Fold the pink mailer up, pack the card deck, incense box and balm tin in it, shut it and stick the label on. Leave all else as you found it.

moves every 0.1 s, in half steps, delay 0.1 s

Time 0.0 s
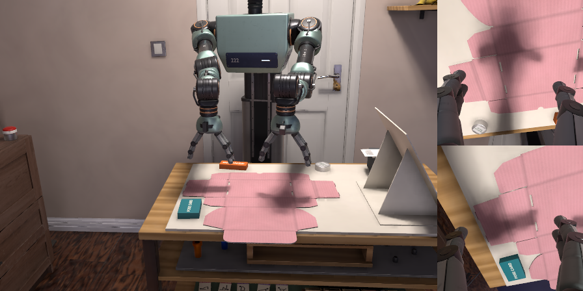C518 R488619572500600500595500468126t500425646i512574647m488574647e487555652 L547615549500600500405500532126t500575645i512426647m488426647e572569624

R499498506 L500498504
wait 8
Rt500501500i500499500m500499500 L505496505500504500500t500499500i500501500m500501500
Rt500509500i500491500m500491500 L531500514500518498500t500491500i500509500m500509500
Rt500512500i500488500m500488500 L560504523498536496500t500488500i500512500m500512500
Rt500511500i500489500m500489500 L585508532498554496500t500489500i500511500m500511500
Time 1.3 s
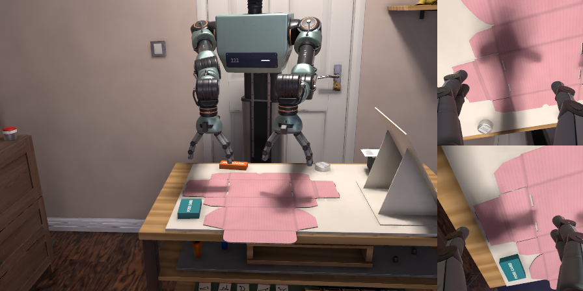C518 R488619572500600500595500468126t500427646i512571647m488571647e487555652 L550614550500600500407500537126t500573646i512428647m488428647e574570625

Rt500508499i500490499m500490499 L596508536498564496500t500491500i500511500m500511500
Rt500507500i500489500m500489500 L600510536501566494500t500493500i500511500m500511500
Rt500506500i500489500m500489500 L597510534501566494500t500494500i500504500m500504500
Rt500506500i500488500m500488500 L593510533501566494500t500494500i500504500m500504500
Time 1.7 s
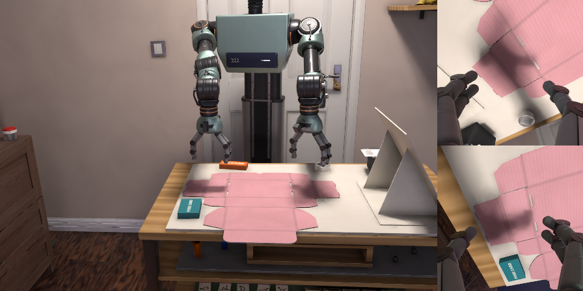C518 R488619572500600500595500468099t500440646i512557647m488557647e487555652 L569617557503600498430504572099t500560646i512443647m488443647e587582631

Rt500507500i500489497m500489497 L589510535501568494500t500501500
Rt500507500i500489493m500489493 L578508536501566494500t500494501i500510500m500510500
Rt500508499i500495496m500495496 L570508541499568494500t500498500i500502500m500502500
Rt500509498i500496494m500496494 L555508545499568494500i500501500m500501500
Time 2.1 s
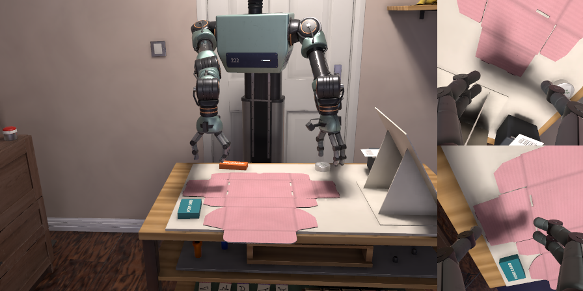C518 R488619572500600500595500468075t500449646i512541643m488541643e487555652 L589619564506600495478506597088t500555646i512450647m488450647e603588638

Rt500509495 L541508547501566494500t500489499i500507500m500507500
Rt500505496i500499499m500499499 L528510550501566494500t500500499i500498499m500498499
Rt500505501i500495498m500495498 L518510552500564496500i500498500m500498500
Rt500500499i500500499m500500499 L505508557500564496500
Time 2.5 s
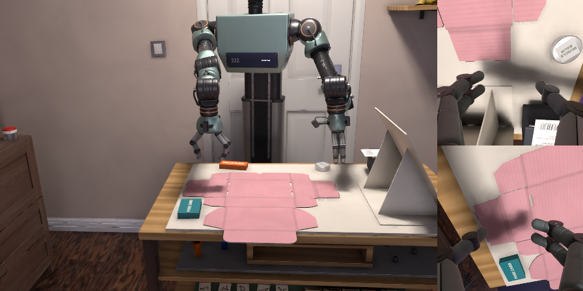C518 R488619572500600500595500468063t500458642i512539639m488539639e487555652 L597622574507599491526506596080t500549646i512452647m488452647e617591648

Rt500503498i500499500m500499500 L497508558499566494500
Rt500507497i500497500m500497500 L489508561499566494500
Rt500502497i500501500m500501500 L484508563501566494500
Rt500500497 L480508566501568494500
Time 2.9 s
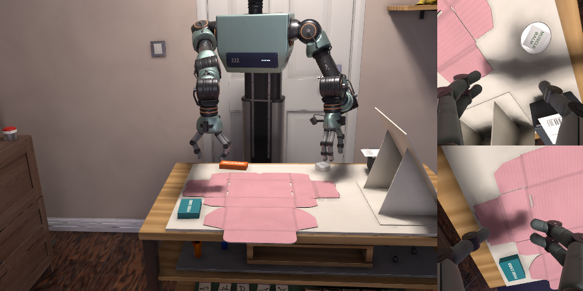C518 R488619572500600500595500468058t500461641i512537639m488537639e487555652 L597624584507599488563506578087t500553645i512448647m488448647e625593659

L478508564501564494500
L479508562500560496500
L482508552500550496500
L490504533500530498500
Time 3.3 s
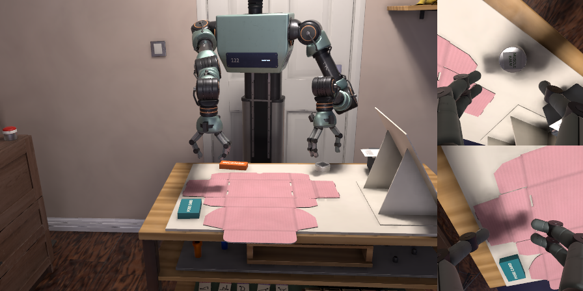C518 R488619572500600500595500468059t500461638i512538638m488538638e487555652 L592626598504599485593502536087t500553645i512448647m488448647e628596670

L497500512500510500500
L500498502
hold
hold
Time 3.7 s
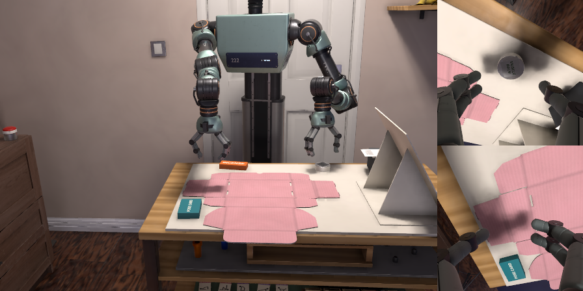C518 R488619572500600500595500468059t500461638i512538638m488538638e487555652 L592627601503599485596501528087t500553645i512448647m488448647e630596673

hold
L500496504
L498494504
L498496504
hold
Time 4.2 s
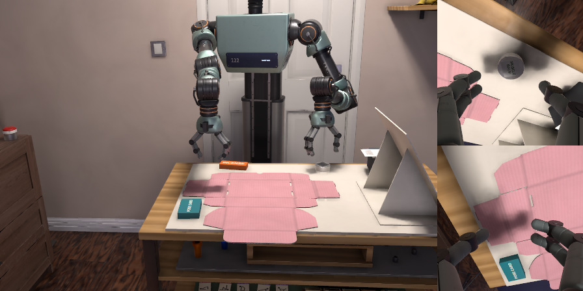C518 R488619572500600500595500468059t500461638i512538638m488538638e487555652 L592626601503599485596502528087t500553645i512448647m488448647e630596673

L500498504
hold
L500502504t500494500i500503500m500503500
L502526504i500511500m500511500
L502552504
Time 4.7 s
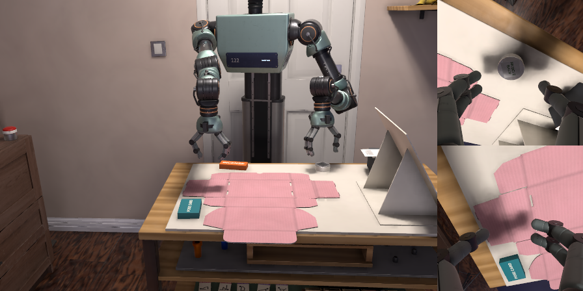C518 R488619572500600500595500468059t500461638i512538638m488538638e487555652 L591627601503599485596502528086t500552645i512449647m488449647e629596673

L502564504i500504500m500504500
L500556504i500503499m500503499
L500532502t500499500
Lt500498500i500502500m500502500
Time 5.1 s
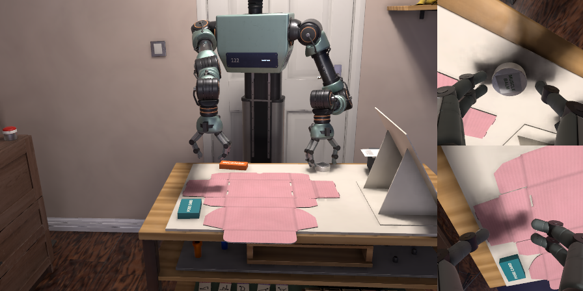C518 R488619572500600500595500468059t500461638i512538638m488538638e487555652 L592639601503599485596501529072t500547645i512458647m488458647e626598679

L498498502t500496500
Lt500499500
Lt500496500i500504500m500504500
L500498502t500496500
Lt500495500i500505500m500505500
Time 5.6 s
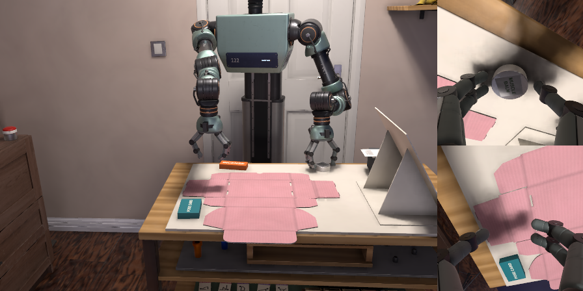C518 R488619572500600500595500468059t500461638i512538638m488538638e487555652 L592640601503599485596502528068t500545645i512459647m488459647e626599680

Lt500495500i500505500m500505500
Lt500495500i500505500m500505500
Lt500495500i500505500m500505500
Lt500495500i500505500m500505500
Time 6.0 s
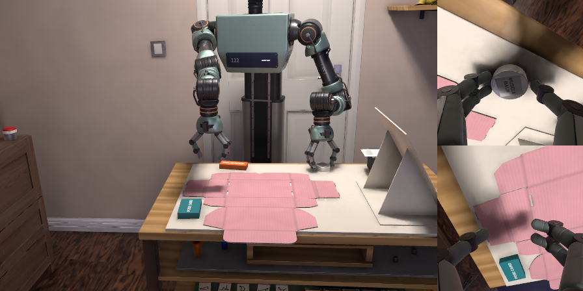C518 R488619572500600500595500468059t500461638i512538638m488538638e487555652 L592640601503599485596502528057t500539645i512465647m488465647e626599680

Lt500495500i500505500m500505500
Lt500495500i500505500m500505500
Lt500498500i500502500m500502500
Lt500494499i500504499m500504499
Lt500490498i500507498m500507498
Lt500489498
L500492502i500508498m500508498
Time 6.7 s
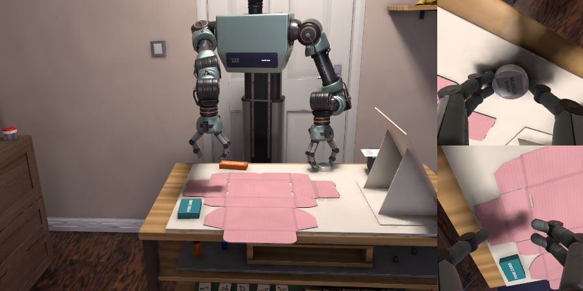C518 R488619572500600500595500468059t500461638i512538638m488538638e487555652 L592640601503599485596502528048t500535646i512469647m488469647e626599680

L500470502t500489498
L506448503500498500500
L532448506500488500500
L559462509500476500500
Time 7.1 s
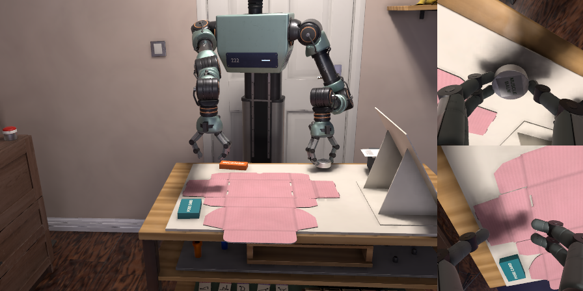C518 R488619572500600500595500468059t500461638i512538638m488538638e487555652 L592635601503599485596502529048t500534645i512470646m488470646e628597677

R500496504 L581480512500468500500
L585498512500466500500
L559522511500476500500
L527542507500488500500
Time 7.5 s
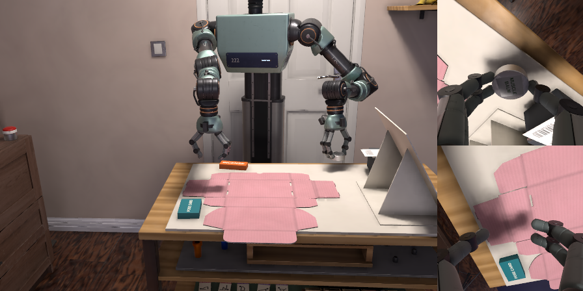C518 R488619572500600500595500468059t500461638i512538638m488538638e487555651 L605630603506599485589501545047t500534645i512470646m488470646e652579674

L506542503
L500534502
L500516502
hold
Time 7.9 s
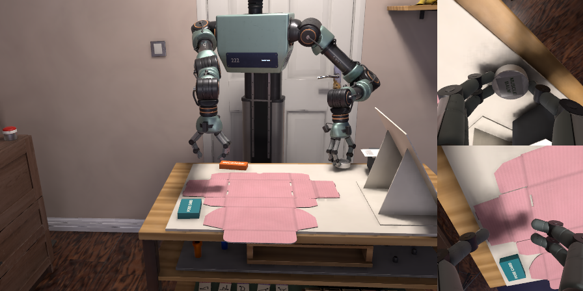C518 R488619572500600500595500468059t500461638i512538638m488538638e487555651 L611639603507599486585501552047t500534645i512470646m488470646e652580677

L500498502
hold
hold
Lt500492498i500506499m500506499
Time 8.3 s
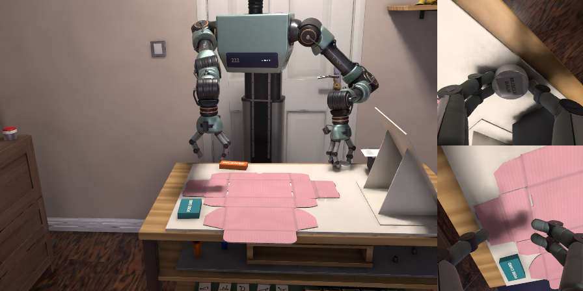C518 R488619572500600500595500468059t500461638i512538638m488538638e487555651 L611640603507599486585501552047t500534645i512470646m488470646e651581678

Lt500497500i500502500m500502500
Lt500501500i500499500m500499500
Lt500502500i500498500m500498500
Lt500503500i500497500m500497500
Lt500504500i500496500m500496500
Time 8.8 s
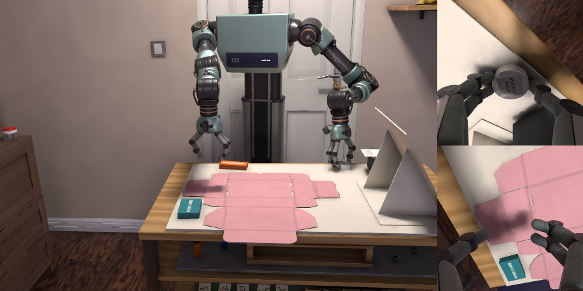C518 R488619572500600500595500468059t500461638i512538638m488538638e487555651 L611640603507599486585501552051t500536646i512468647m488468647e651581678

Lt500507500i500491500m500491500
Lt500505500
hold
Li500497500
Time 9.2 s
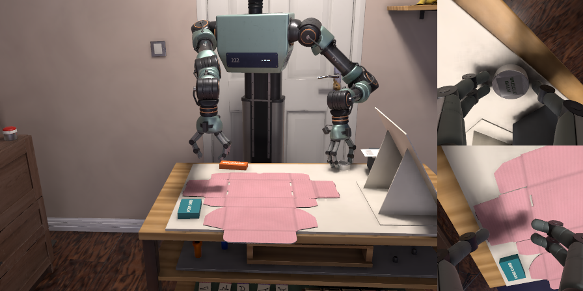C518 R488619572500600500595500468059t500461638i512538638m488538638e487555651 L611640603507599486585501552065t500542646i512460647m488460647e651581678

L500494502
L500482502
L500468502
L500450504
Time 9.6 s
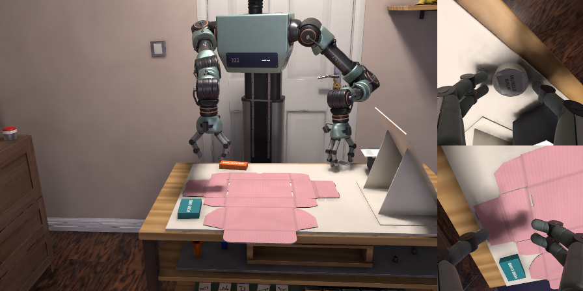C518 R488619572500600500595500468059t500461638i512538638m488538638e487555651 L611638603507599486585501552066t500542646i512459647m488459647e652580677

L500438504
L500456504
L500482502
hold
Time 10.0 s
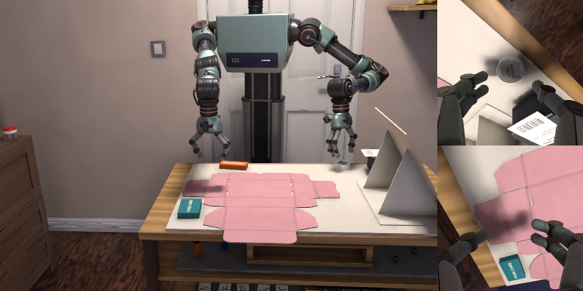C518 R488619572500600500595500468059t500461638i512538638m488538638e487555651 L611629603507599486585501552066t500542646i512459647m488459647e658571672

hold
hold
L481488510498518502500t500504500i500496500m500496500
L462478516498536504500t500512500i500487500m500487500
L451472520498546504500t500518500i500479500m500479500
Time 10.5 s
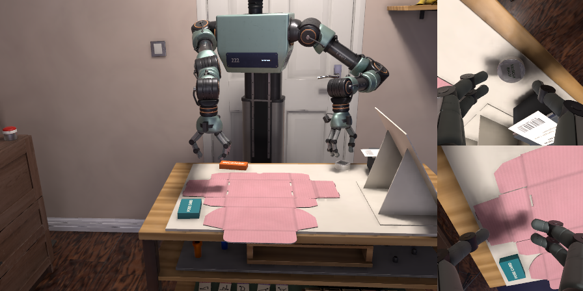C518 R488619572500600500595500468059t500461638i512538638m488538638e487555651 L610628604506599485588502548068t500543646i512458647m488458647e659570672

L445470522496552503500t500526500i500479500m500479500
L445468524496554503500t500522500i500478500m500478500
L445468524496556503500i500485499
L445470522497554506500
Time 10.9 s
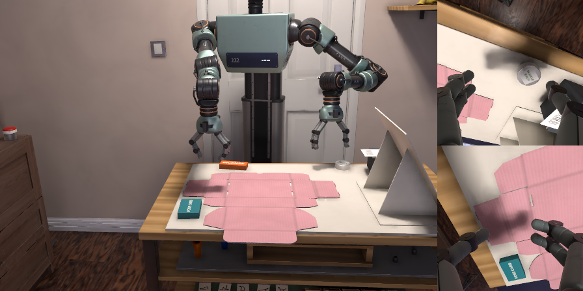C518 R488619572500600500595500468059t500461638i512538638m488538638e487555651 L600623607498598482598505519109t500565646i512438647m488438647e657573673

L445472522497552506500t500503500
L453474519498544504500t500501500
L464480516498534502500
L479486510498520502500
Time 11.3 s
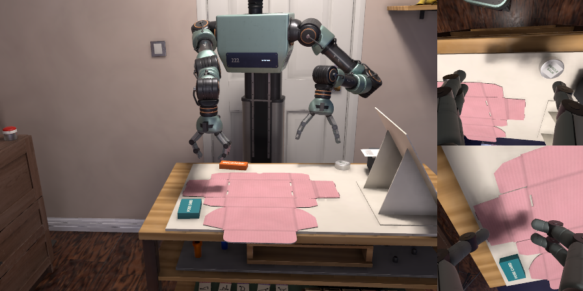C518 R488619572500600500595500468059t500461638i512538638m488538638e487555651 L588617612488598483597508477126t500575646i512426646m488426647e652579674

hold
hold
hold
hold
